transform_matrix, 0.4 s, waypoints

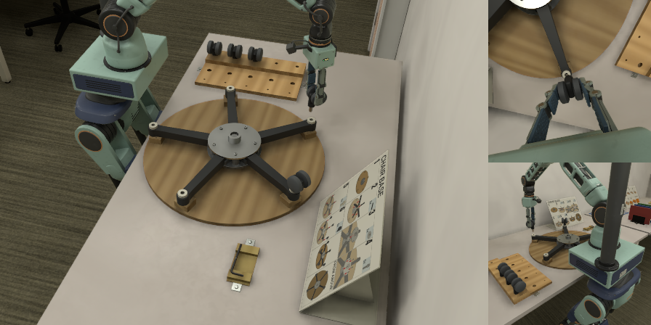R 626 45 158, 3 2 -100, -55 84 0, 47. Base. Camera 724 -1263 1116, -17 69 -70, 97 25 1
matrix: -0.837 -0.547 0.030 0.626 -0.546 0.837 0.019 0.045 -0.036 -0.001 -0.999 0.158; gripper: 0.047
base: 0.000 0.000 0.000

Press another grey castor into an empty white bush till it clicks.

matrix: -0.807 -0.590 0.036 0.631 -0.590 0.808 0.015 0.038 -0.038 -0.009 -0.999 0.150; gripper: 0.030
